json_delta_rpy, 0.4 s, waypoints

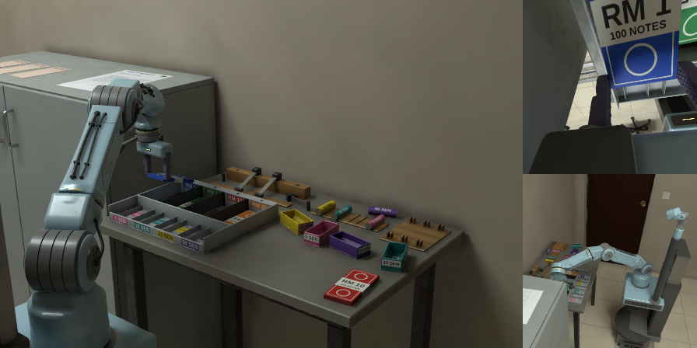R 616 380 109, 0 0 -100, 0 -100 0, 64. Base. Camera -616 -1030 724, 73 60 -32, 63 -78 -1

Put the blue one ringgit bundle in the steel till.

{"arm": {"position": {"x": 0.6, "y": 1.0, "z": -7.3}, "rotation": {"roll": -0.1, "pitch": -0.1, "yaw": 0.0}, "grip": 0.76}}
